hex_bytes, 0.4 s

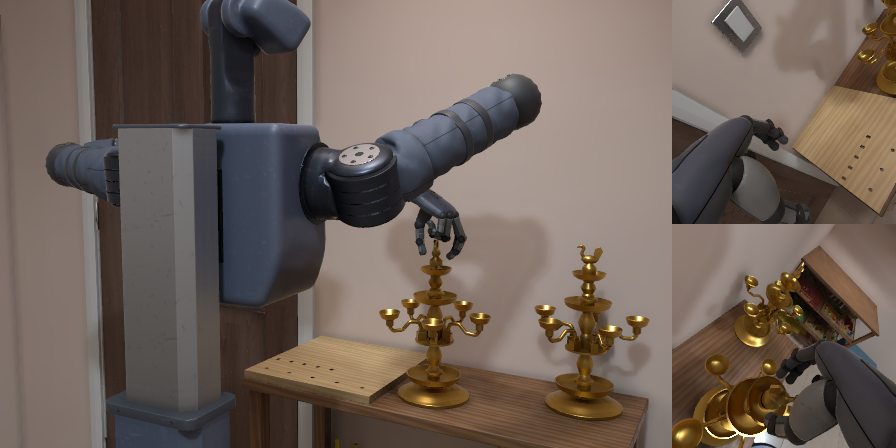R 209 218 1408, -4 100 3, 91 5 -41, 43, tips 15 17 124, 23 75 126, 6 76 125, -10 40 65, -22 40 58. L -175 186 1587, 0 100 0, -84 0 -55, 77, tips 15 -1 124, 24 -92 125, 6 -92 125, -10 -40 66, -21 -39 60. Base. Camera 529, 0 12 99, 100 0 0

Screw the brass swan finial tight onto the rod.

8098097F67707EA8008D08008008008008008008008008008008018118057F3814800800800800800800327800800800800800800800800800800800800800800800800800800
